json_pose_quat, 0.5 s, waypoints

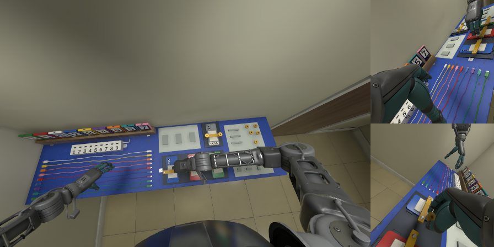R 234 12 84, 0 0 -100, 7 100 0, 20, tips 15 29 124, 24 64 125, 7 65 125, -10 43 56. L 252 414 155, 0 0 -100, -82 57 0, 96, tips 15 12 123, 21 -106 124, 4 -106 125, -13 -107 122. Base. Head -9 69. Camera 215 -8 863, 36 -5 -93, -15 -99 0
{"right": {"position": [0.234, 0.012, 0.084], "rotation": [0.001, 0.035, 0.999, 0.000], "gripper": 0.020, "thumb": [0.015, 0.029, 0.124], "index": [0.024, 0.064, 0.125], "middle": [0.007, 0.065, 0.125], "ring": [-0.010, 0.043, 0.056]}, "left": {"position": [0.252, 0.414, 0.155], "rotation": [0.002, 0.465, -0.885, 0.000], "gripper": 0.096, "thumb": [0.015, 0.012, 0.123], "index": [0.021, -0.106, 0.124], "middle": [0.004, -0.106, 0.125], "ring": [-0.013, -0.107, 0.122]}, "base": [0.000, 0.000, 0.000], "head": [-0.151, 1.199]}

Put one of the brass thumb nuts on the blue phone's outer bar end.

{"right": {"position": [0.243, 0.111, 0.078], "rotation": [0.001, -0.140, 0.990, -0.002], "gripper": 0.005, "thumb": [0.016, 0.043, 0.121], "index": [0.023, 0.058, 0.123], "middle": [0.006, 0.058, 0.123], "ring": [-0.011, 0.042, 0.056]}, "left": {"position": [0.251, 0.414, 0.155], "rotation": [0.003, 0.465, -0.885, 0.001]}, "head": [-0.153, 1.199]}
